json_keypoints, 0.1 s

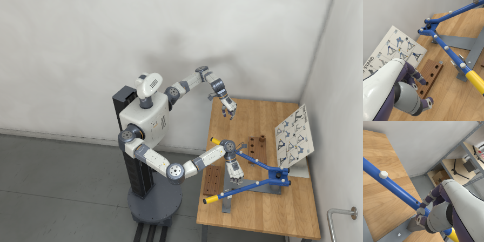R 670 -38 984, 4 -5 -100, 82 -57 6, 5, tips 15 33 124, 16 61 125, 7 45 63, -10 42 56, -22 42 51. L 440 319 1084, 0 0 -100, -99 15 0, 16, tips 15 -25 124, 15 -69 125, 6 -43 74, -10 -41 66, -22 -39 59. Base. Camera 949 -1024 2425, -39 60 -70, 85 52 -3
{"right": {"points": [665.7, -32.1, 1103.5, 660.1, -31.1, 983.0, 680.3, -45.1, 984.5], "thumb": [14.8, 33.2, 124.2], "index": [15.5, 60.8, 125.5], "middle": [6.6, 44.8, 63.1], "ring": [-10.1, 42.5, 55.9], "little": [-22.0, 41.9, 50.7]}, "left": {"points": [440.4, 319.7, 1203.9, 422.3, 322.0, 1083.9, 458.3, 316.7, 1083.9], "thumb": [14.9, -24.8, 124.3], "index": [15.0, -69.3, 125.4], "middle": [6.1, -43.0, 73.7], "ring": [-9.9, -40.6, 65.7], "little": [-21.6, -39.4, 59.3]}, "base": [0.0, 0.0, 0.000]}

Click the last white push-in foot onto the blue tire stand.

{"right": {"points": [689.4, -43.9, 1101.4, 686.9, -44.9, 981.1, 702.7, -57.0, 982.5], "thumb": [16.6, 45.3, 120.4], "index": [17.4, 49.2, 121.7], "middle": [6.6, 44.8, 63.0], "ring": [-10.6, 42.0, 56.6], "little": [-21.6, 41.9, 50.6]}, "left": {"points": [440.5, 320.0, 1203.9, 422.7, 322.2, 1083.9, 458.3, 316.9, 1083.9], "thumb": [15.0, -24.1, 124.5], "index": [14.8, -69.4, 125.4], "middle": [5.7, -43.7, 73.7], "ring": [-10.0, -40.7, 65.4], "little": [-21.8, -39.6, 58.9]}, "base": [0.1, -0.1, 0.000]}
